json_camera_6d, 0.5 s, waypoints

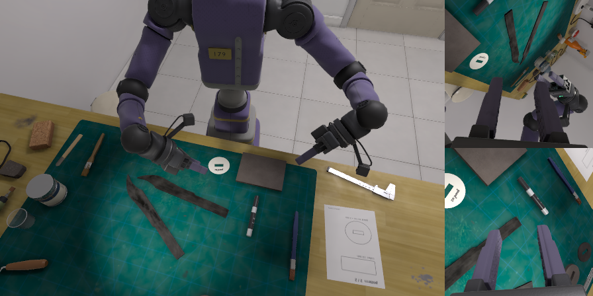R -61 48 671, 73 38 57, 48 31 -82, 36. L 200 27 643, -71 56 42, -46 8 -89, 32. Camera 788, -4 -51 -86
{"right": {"position": [-0.061, 0.048, 0.671], "rotation": [0.490, -0.871, -0.041, 0.477, 0.307, -0.823], "gripper": 0.036}, "left": {"position": [0.200, 0.027, 0.643], "rotation": [0.531, 0.823, -0.202, -0.459, 0.078, -0.885], "gripper": 0.032}}

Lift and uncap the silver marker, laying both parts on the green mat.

{"right": {"position": [-0.009, 0.080, 0.695], "rotation": [0.404, -0.886, 0.227, 0.736, 0.167, -0.656], "gripper": 0.036}, "left": {"position": [0.160, 0.069, 0.693], "rotation": [0.287, 0.751, -0.595, -0.837, -0.106, -0.537], "gripper": 0.032}}
